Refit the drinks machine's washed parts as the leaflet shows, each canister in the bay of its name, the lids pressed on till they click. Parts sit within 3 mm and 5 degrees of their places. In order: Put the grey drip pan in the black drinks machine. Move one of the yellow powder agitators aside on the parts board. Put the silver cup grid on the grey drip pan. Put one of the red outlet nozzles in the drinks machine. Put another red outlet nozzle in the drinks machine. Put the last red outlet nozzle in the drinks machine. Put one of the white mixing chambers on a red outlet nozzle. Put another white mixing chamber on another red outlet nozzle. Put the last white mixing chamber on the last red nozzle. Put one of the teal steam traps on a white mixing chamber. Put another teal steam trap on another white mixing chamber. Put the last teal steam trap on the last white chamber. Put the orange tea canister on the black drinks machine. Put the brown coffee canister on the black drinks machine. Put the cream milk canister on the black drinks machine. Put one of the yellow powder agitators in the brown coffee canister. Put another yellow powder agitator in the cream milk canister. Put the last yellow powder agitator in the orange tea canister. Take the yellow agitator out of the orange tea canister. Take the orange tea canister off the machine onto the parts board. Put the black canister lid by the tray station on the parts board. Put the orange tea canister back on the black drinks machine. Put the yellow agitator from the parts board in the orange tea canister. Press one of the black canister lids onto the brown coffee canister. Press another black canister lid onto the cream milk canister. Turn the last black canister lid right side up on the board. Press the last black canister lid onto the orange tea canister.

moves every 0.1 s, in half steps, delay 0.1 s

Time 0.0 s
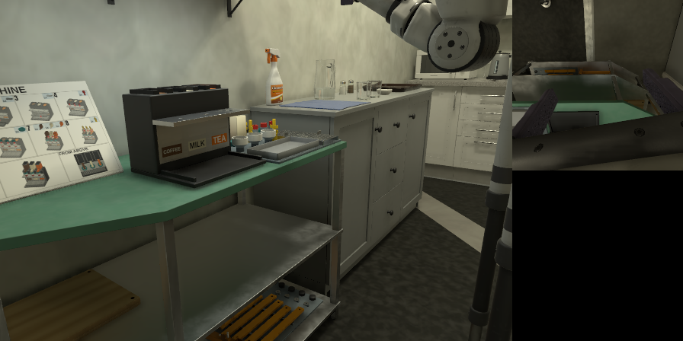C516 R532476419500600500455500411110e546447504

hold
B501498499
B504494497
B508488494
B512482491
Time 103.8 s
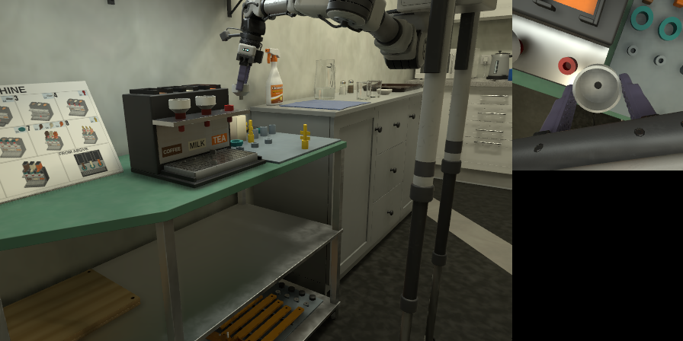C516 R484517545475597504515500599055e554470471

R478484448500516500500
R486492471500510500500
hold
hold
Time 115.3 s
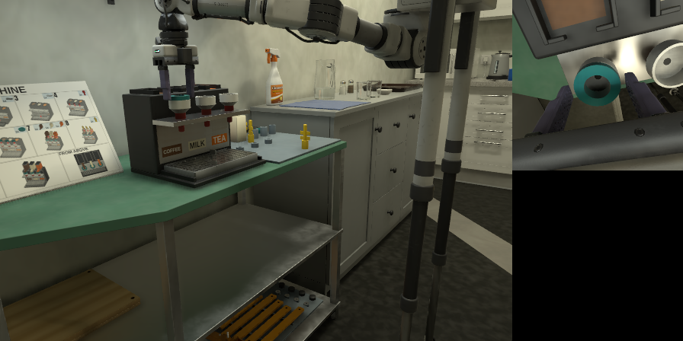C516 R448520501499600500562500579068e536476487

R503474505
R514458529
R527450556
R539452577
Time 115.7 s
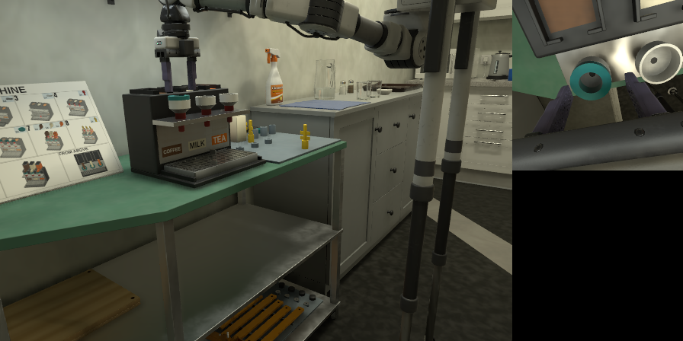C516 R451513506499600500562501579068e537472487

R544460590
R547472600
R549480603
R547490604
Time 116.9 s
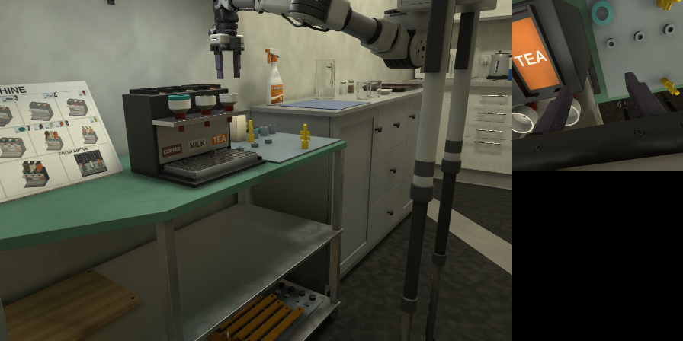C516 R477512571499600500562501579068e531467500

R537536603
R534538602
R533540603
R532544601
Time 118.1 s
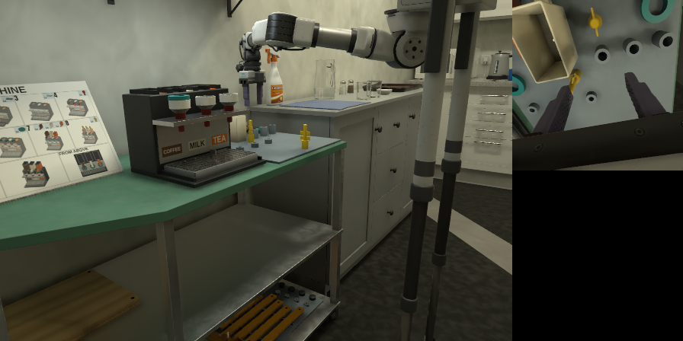C516 R493541632500600499561501579068e518478544

R515560597
R515560597
R514558595
R511550581
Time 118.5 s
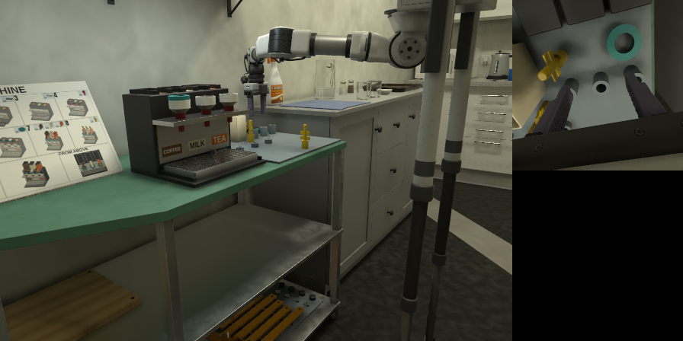C516 R497553652500600499561500579068e520486564

R506538561
R502520533
hold
hold
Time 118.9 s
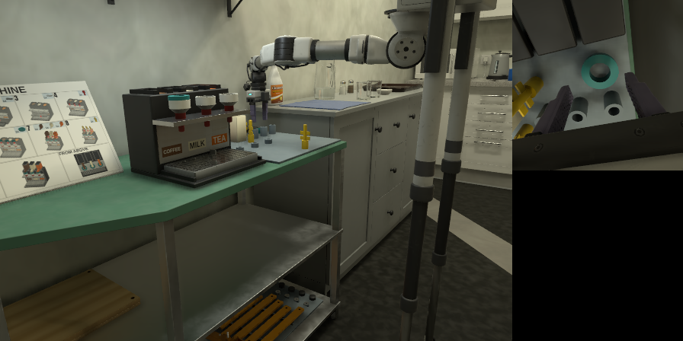C516 R498560663500600500561500579068e525492578

hold
R501518502
R502536503
R504552503
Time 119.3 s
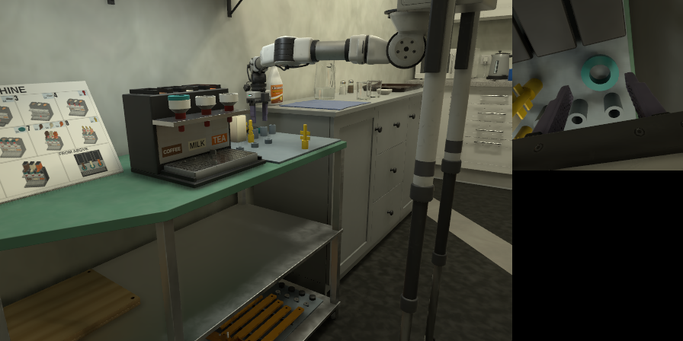C516 R498562663499600500561500579068e525493578

R501552502
R500536500
hold
R500500500500500500500
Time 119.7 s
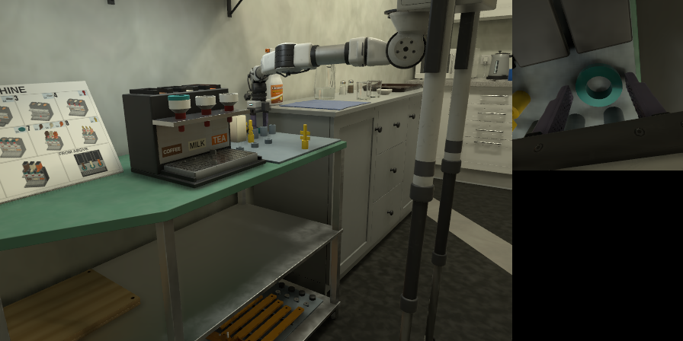C516 R498571663500600500561500579068e526498579

R500498500500500500460
R501500502500500500460
R501500502500500500460
hold
R500500500500500500460
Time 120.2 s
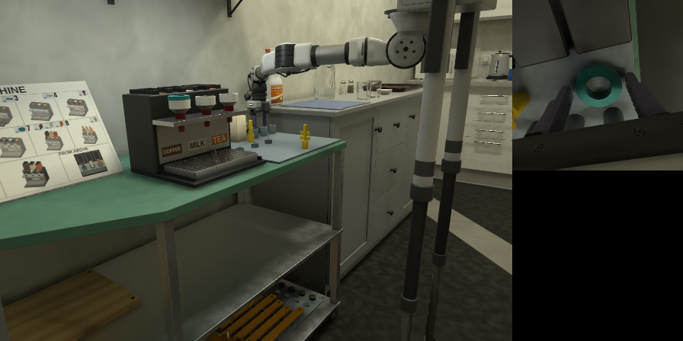C516 R498571664500600500561500579058e526498579

R500500500500500500460
R500500500500500500490
R500500500500500500490
R500500500500500500490
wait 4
R500488500
R498474497
R494450478
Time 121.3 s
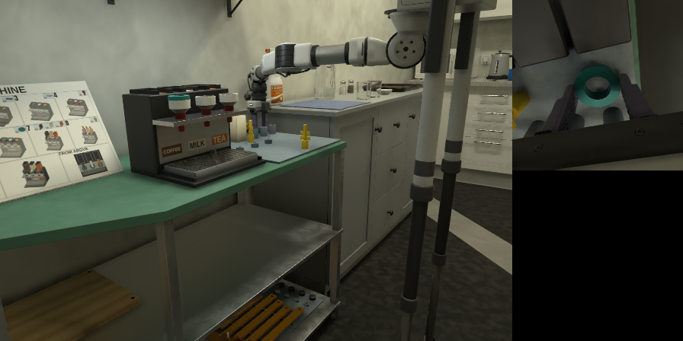C516 R498569664500600500561500579053e526496579

R490432457
R484422438
R483422429
R483426420
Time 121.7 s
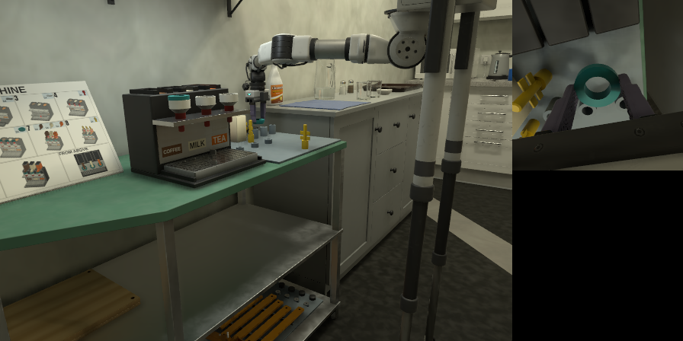C516 R496555654499600500561500579053e521487566

R482426418
R482428414
R482432414
R483438409
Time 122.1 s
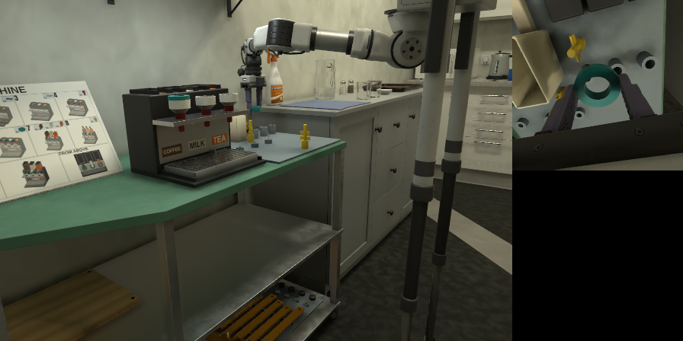C516 R493542639499600500561500579053e519480553

R484440406e503472416
R485444403e507478411
R486450402
R487454399
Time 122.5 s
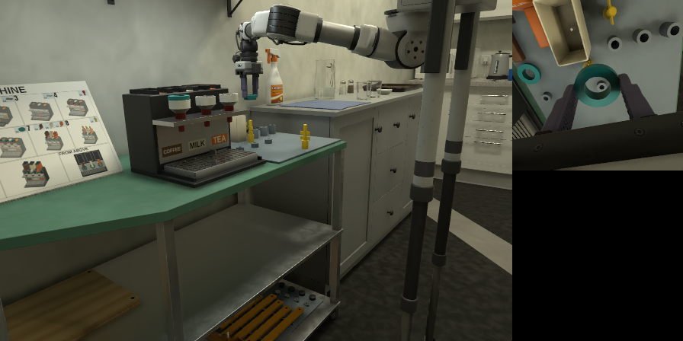C516 R489528617499600500561500579053e520473530

R489458398
R488462397
R487464395
R486466393
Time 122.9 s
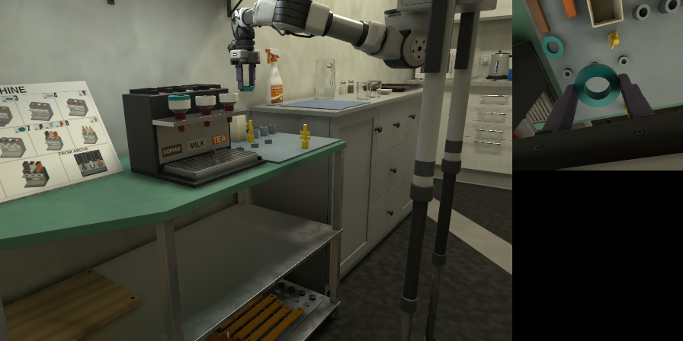C516 R487519595499600500561501579053e525468512

R484468394
R484470397
R481472396
R477474394500498500500
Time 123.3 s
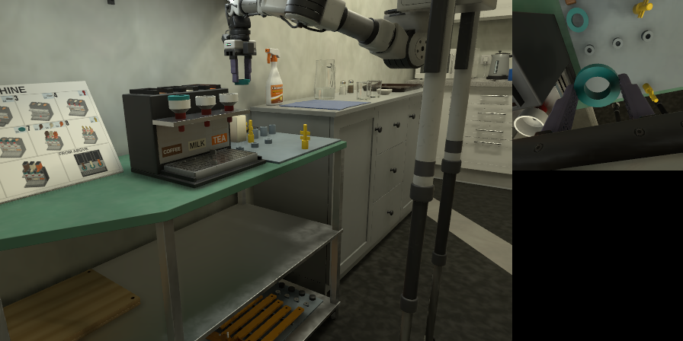C516 R484514576500600500561500579053e531467500

R473478394
R468484394
R463492397
R455500399
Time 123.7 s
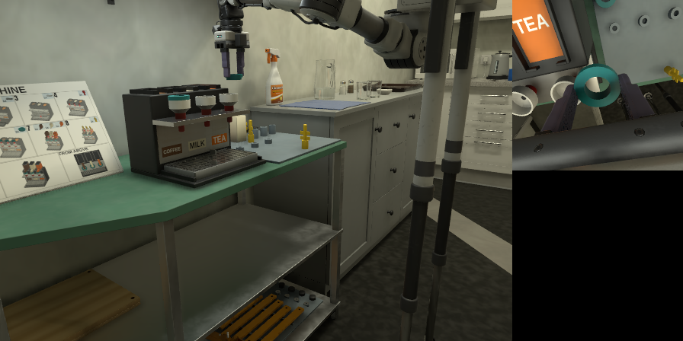C516 R479509553500600500561500579053e539466488

R452506401
R450512402500500500500
R448516407
R454516422
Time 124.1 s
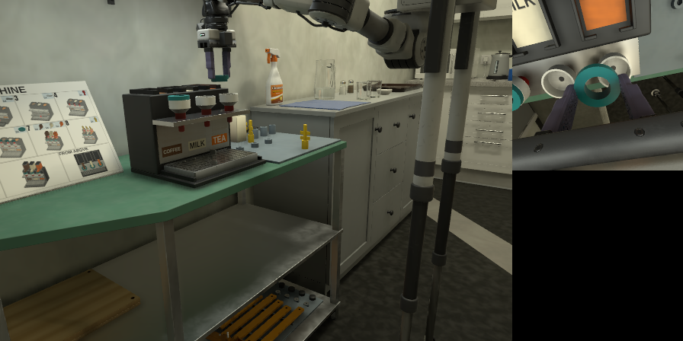C516 R468510530500600500561500579053e542470482

R463514443
R481508470
hold
R499500498
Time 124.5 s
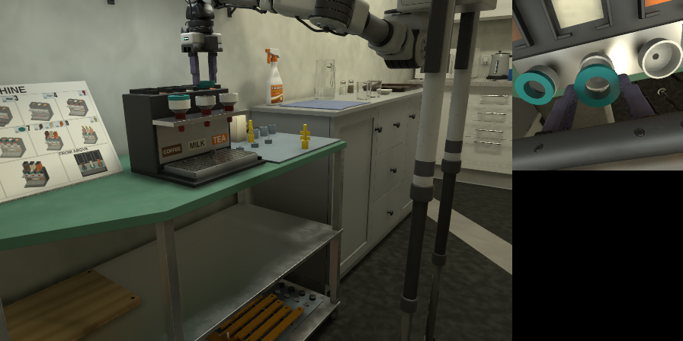C516 R462512520500600500561500579053e542471482

hold
R500502500
R501518502
R502534503
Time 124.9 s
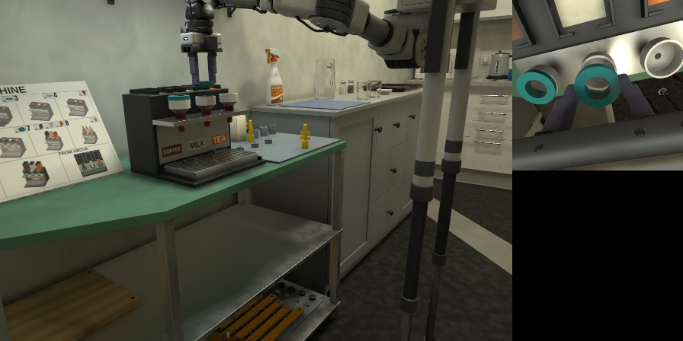C516 R462513519500600500561500579053e542471482

R501540502
R500532500
R500518500
hold
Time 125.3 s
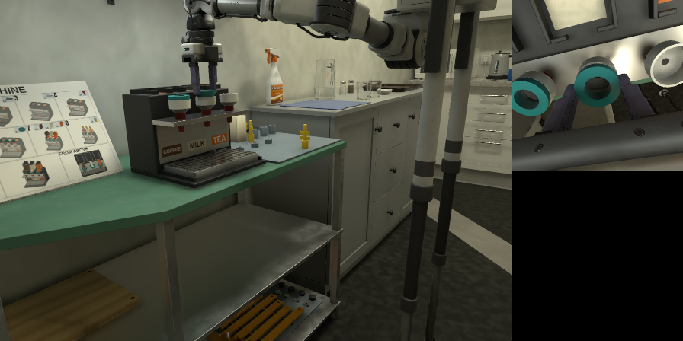C516 R462520520500600500561500579053e542475481

hold
R500500500498502501515
hold
R500500500500500500500
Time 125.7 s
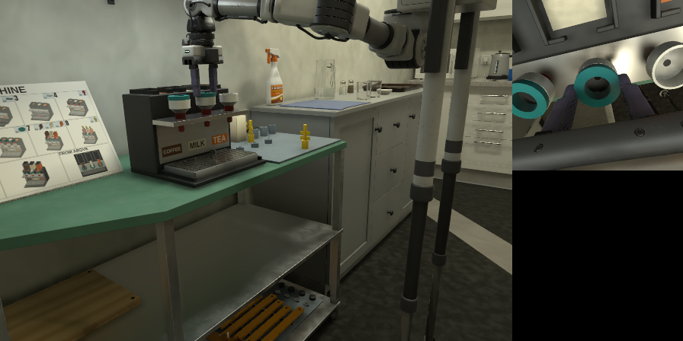C516 R462520520499600499561501579053e542475480

hold
hold
hold
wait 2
R500488500
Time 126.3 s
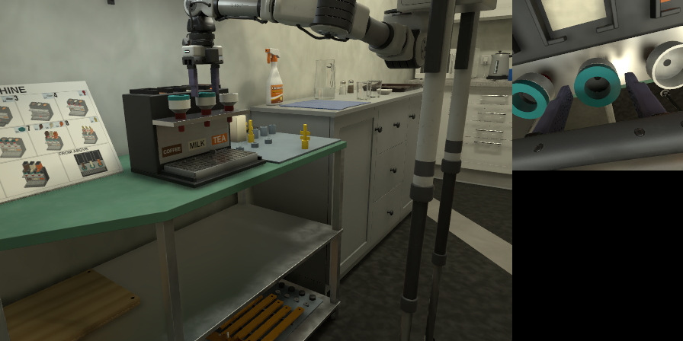C516 R462520520500600499561501579068e542475480

R503476505500498500500
R516462525500492500500
R532458549500482500500
R545464569501474502500
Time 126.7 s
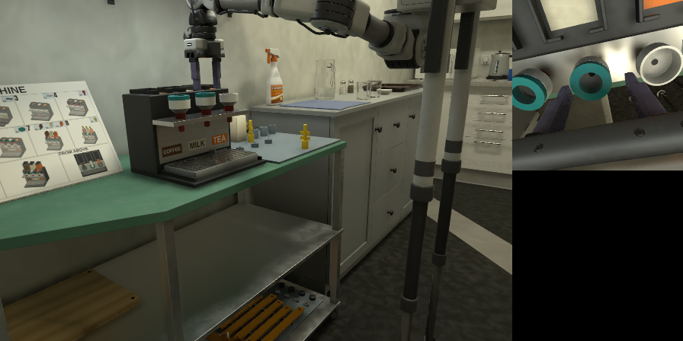C516 R466514525499600499556501583068e543471481

R552480581501470502500
R553496587502470503500
R554506592503470505500
R551520591505472509500e496502505
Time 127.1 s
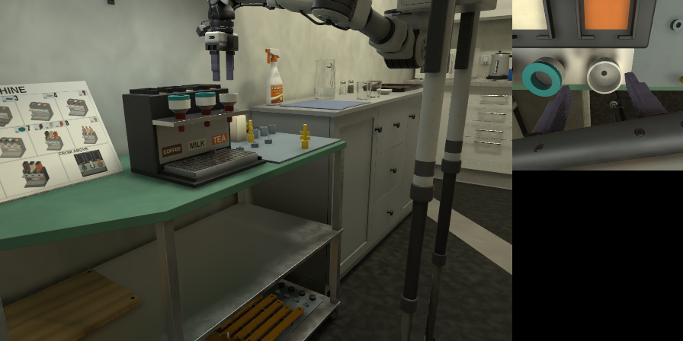C516 R476512543496600500537501593068e543467482

R545530589506472510500
R535544588504474511500
R527554586503474510500
R516562583502476508500
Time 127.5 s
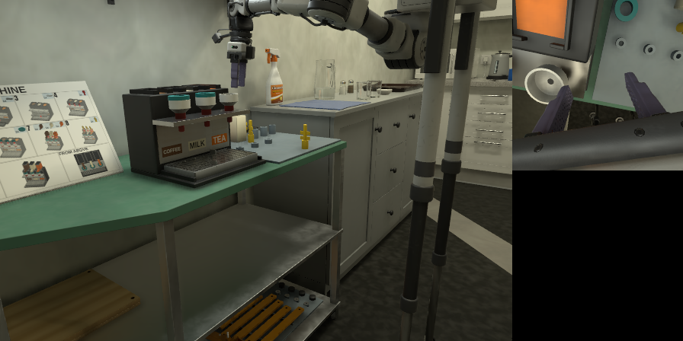C516 R484520561488599501518501598068e540468486

R505568578503478505500
R491576569503480505500
R476582559501480506500
R460582548499480507500
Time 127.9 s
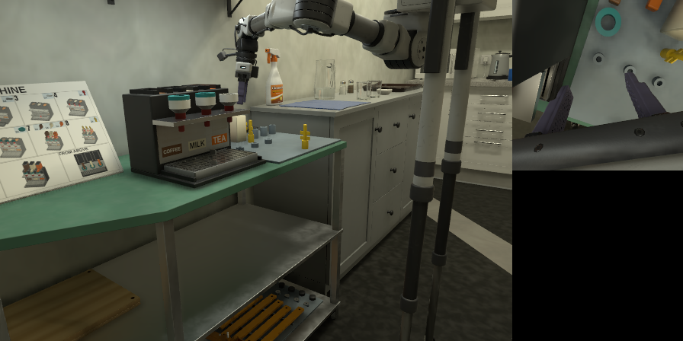C516 R482536576484599500503500600068e531472496

R446582539499482507500
R436580529500484509500
R434576521500484509500
R442562514500488509500
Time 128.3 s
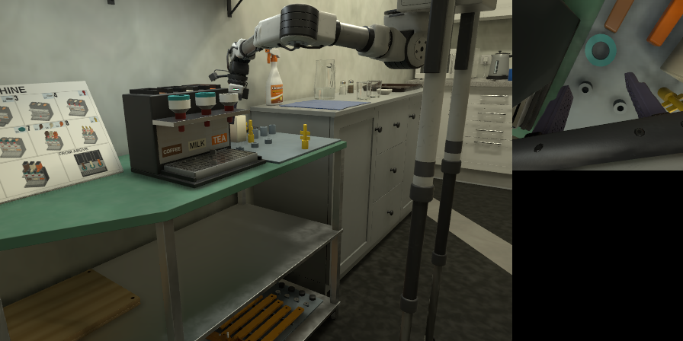C516 R472551582479598498491500600068e526479504

R454546508499492507500
R473524501500496504500
hold
hold
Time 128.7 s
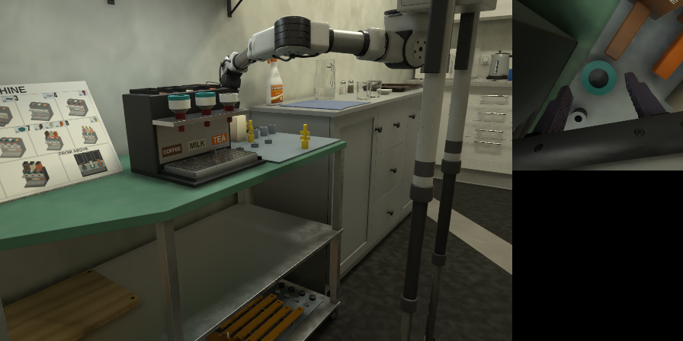C516 R464559584476597496486500599068e522485510

hold
R499518498
R499536498
R499542498
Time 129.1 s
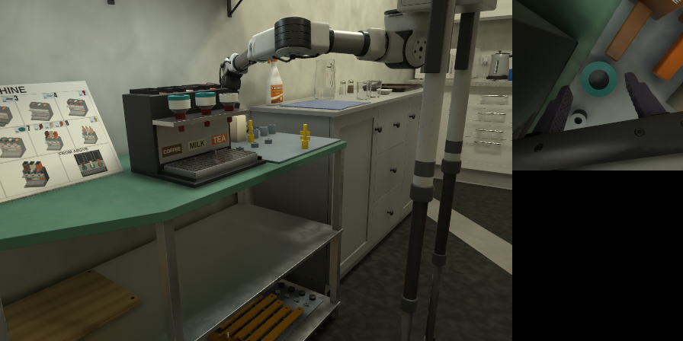C516 R464561583476597497486500599068e522485510

R500538500
R500534500
R500528500
R500516500
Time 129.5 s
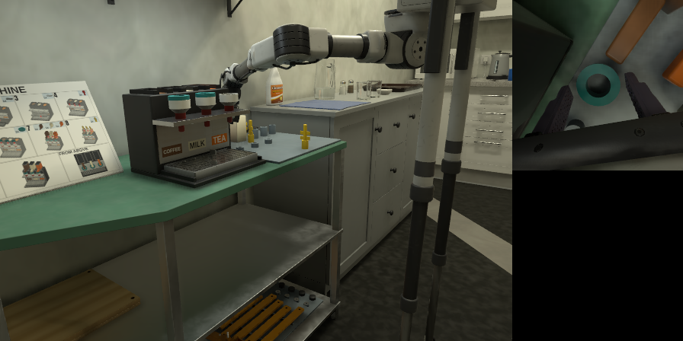C516 R463569583476597497486500599068e522490511

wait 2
R500500500500500500460
R500500500500500500460
R500500500500500500460
R500500500500500500460
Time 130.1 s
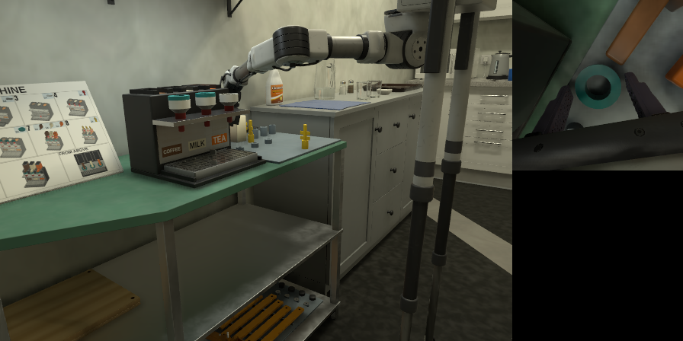C516 R463570583476597496486500599058e522491511

R500500500500500500490
R500500500500500500490
R500500500500500500490
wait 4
R500488500
R503472498
R515446494500502500500
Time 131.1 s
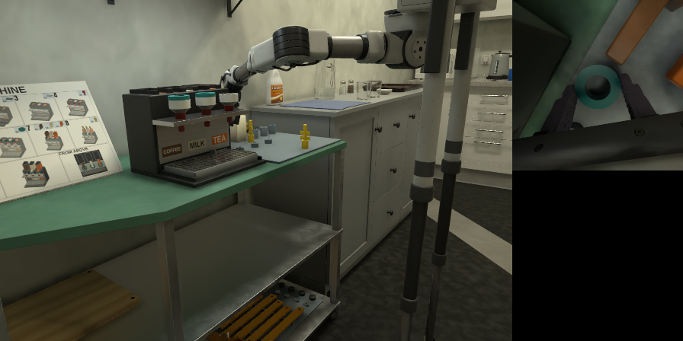C516 R463570583476597496486500599055e522490511

R530426488500504500500
R547414481500506500500
R558412477500506500500
R562410472500508500500e535450448
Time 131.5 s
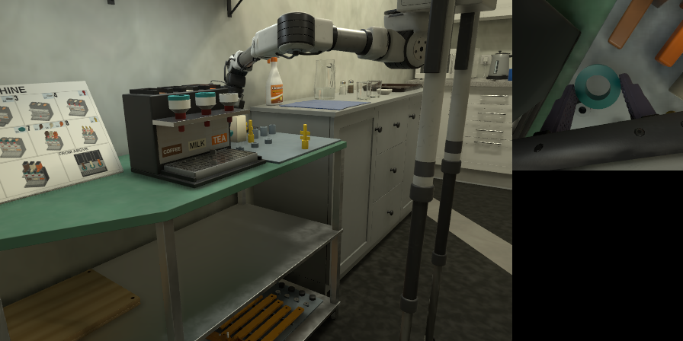C516 R471553580475597497489500599055e527479502

R559408467499510498500
R555408460499512498500
R549408452499516498500
R536412441499518498500
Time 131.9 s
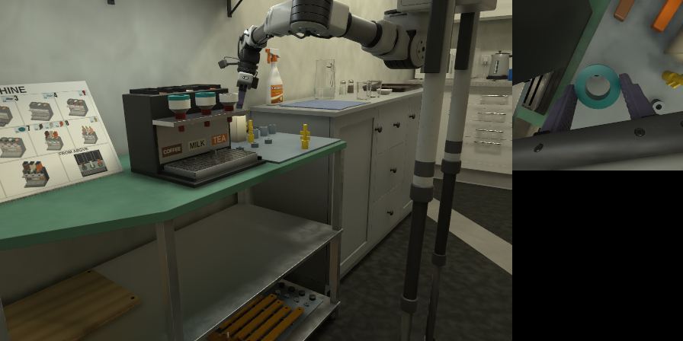C516 R483534573475597499497500600055e536468491

R523416430499516498500
R505424419502516499500
R491434411502518499500
R471452406500520500500
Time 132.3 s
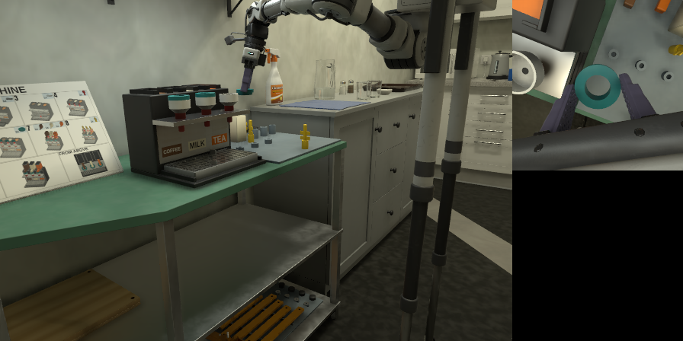C516 R487519561475597502508500600055e546464481

R455470408500520500500
R451488424500518500500
R455498445500514500500
R473502472498508501500
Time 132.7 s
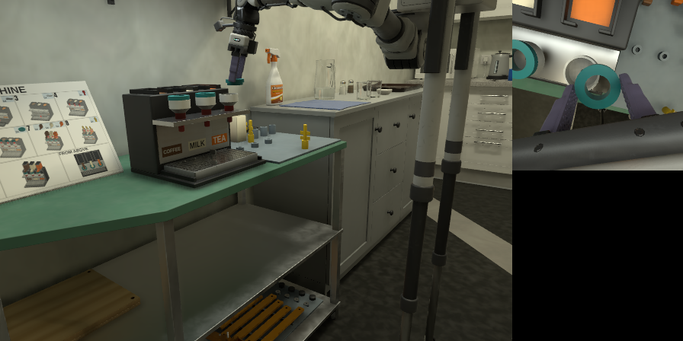C516 R479512541476597506524499597055e554468472

R490502490
hold
hold
R498518501
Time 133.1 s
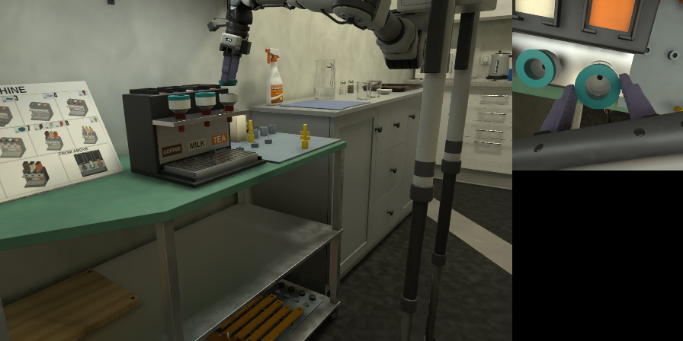C516 R477512538476597506526500597055e554468472

R498536501499500503500
R499540503
R500532500
R500518500
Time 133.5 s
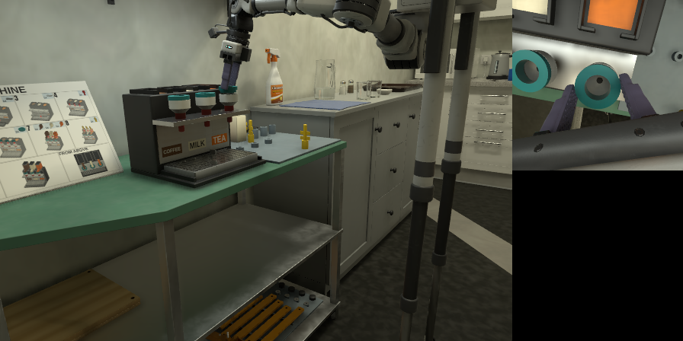C516 R476519539475597506526501597055e553471471

hold
hold
hold
R500502500500500500513
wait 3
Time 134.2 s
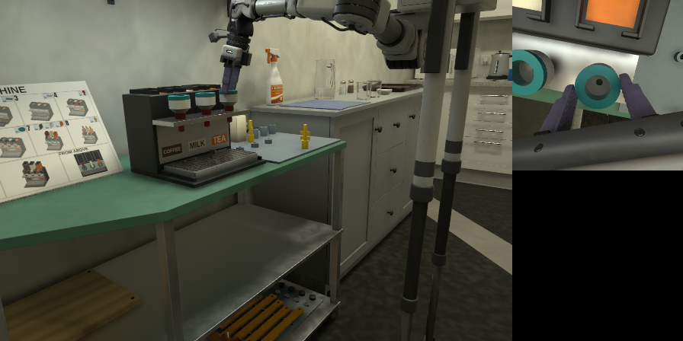C516 R476520538475597506526501597055e553471471

hold
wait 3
R500488500
R498474505
R489462529499502503500
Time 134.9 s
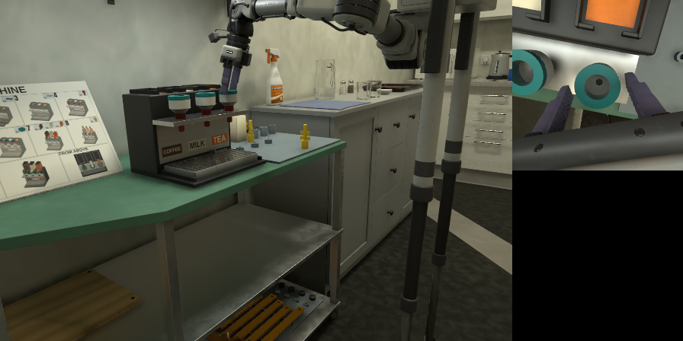C516 R476519538475597506526501597068e553470472

R479460557501506506460
R471466583502510508460
R466476595504510507460
R463486601505510509460
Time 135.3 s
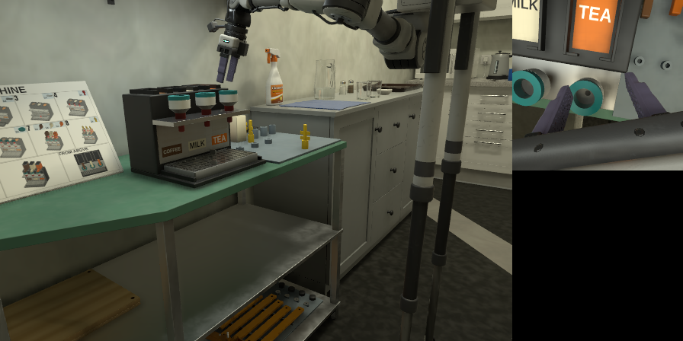C516 R472511552471595508530501595058e545467481

R462494604504512511464
R462502604504512511500
R465512605504512511500
R464526600504512511500
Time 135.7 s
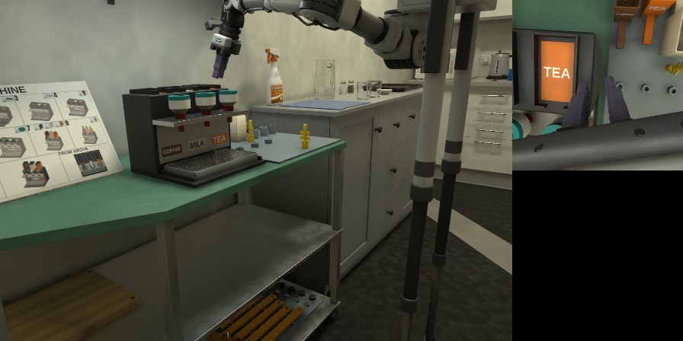C516 R464510571466593513537501593015e536467491

R464536600507512512500
R465542597507512512500
R467546596507512512500
R468548594508510514500
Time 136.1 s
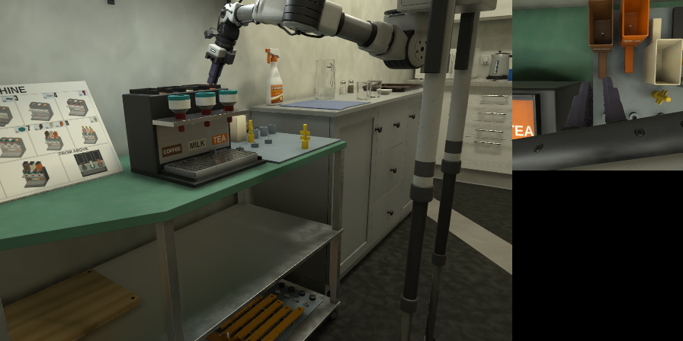C516 R456518594460589520546501589015e525473508

R467550592511510515500
R467552592511512515500
R465554593511514515500
R464556591511514515500
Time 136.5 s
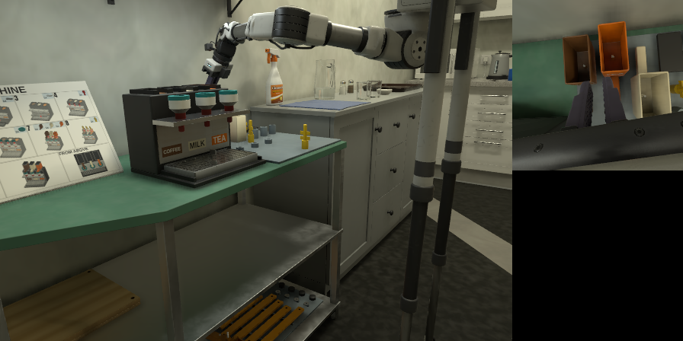C516 R450527611454584528552500586015e521479517

R466554588510514513500
R472546573509512511500
R477532554508510509500
R486518528
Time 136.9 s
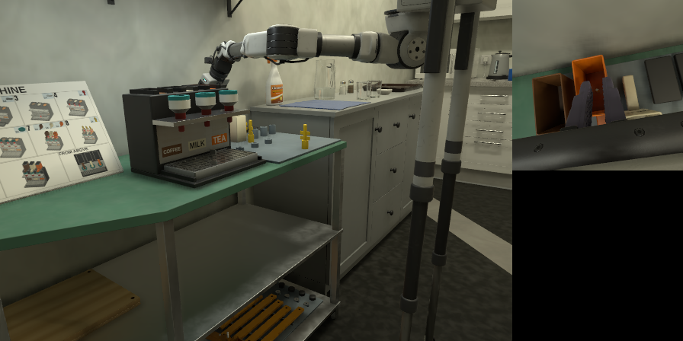C516 R442538630450578538560500580015e517490532

hold
hold
hold
R500516500
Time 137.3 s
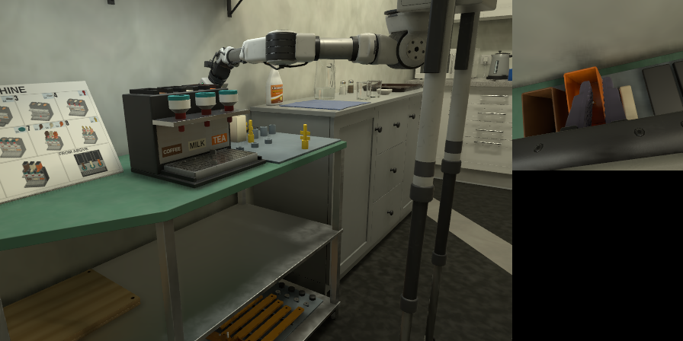C516 R441539633449576540562500579015e517491533

R500530500
R499540498
R499542498500498500500
R500540500
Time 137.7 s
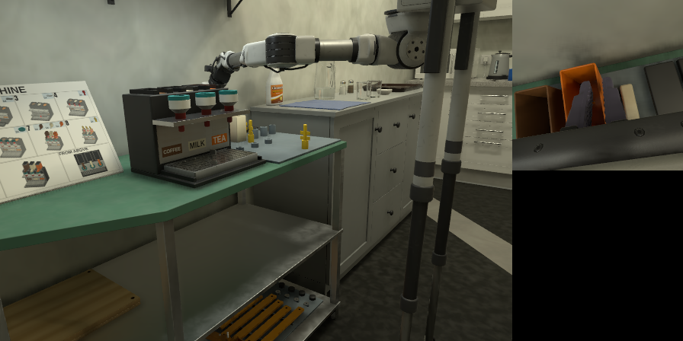C516 R441546632449576540562500579015e517495533

R500534500
R500520500
hold
hold
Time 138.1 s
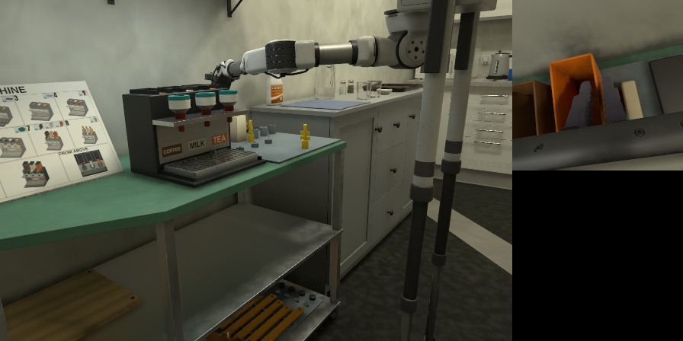C516 R441551632449577539561500579015e517497533

R502500499500500500485
hold
hold
hold
hold
